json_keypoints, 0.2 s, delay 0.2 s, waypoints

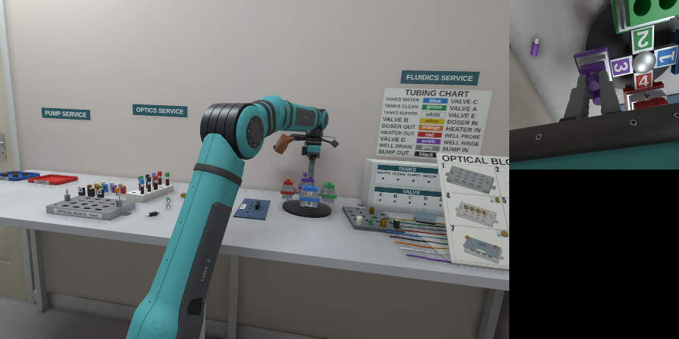R 667 -514 130, 0 0 -100, -96 29 0, 14. Base. Camera -320 -126 312, 97 -15 -17, -14 -99 5
{"arm": {"points": [667.1, -514.0, 250.0, 683.0, -519.1, 130.0, 650.1, -508.9, 130.1]}, "base": [0.0, 0.0, 0.000]}

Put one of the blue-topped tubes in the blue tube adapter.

{"arm": {"points": [667.1, -514.5, 252.2, 688.9, -521.5, 132.1, 644.5, -507.8, 132.3]}}
